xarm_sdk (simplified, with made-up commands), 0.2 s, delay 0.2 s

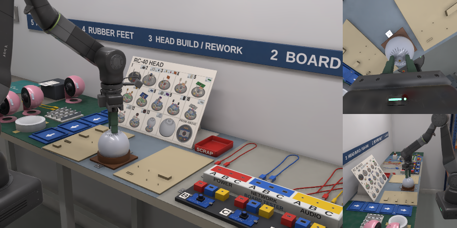R 398 -227 117, 0 0 -100, -68 -73 0, 31. Base. Camera -630 -959 596, 84 43 -33, 45 -89 1
arm.set_servo_cartesian([397.9, -227.1, 117.5, 179.8, 0.2, -42.9])
arm.set_gripper_position(236)
base.move(0.0, 0.0, 0.0)

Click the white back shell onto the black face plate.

arm.set_servo_cartesian([392.4, -225.2, 148.9, 179.8, 0.1, -42.8])
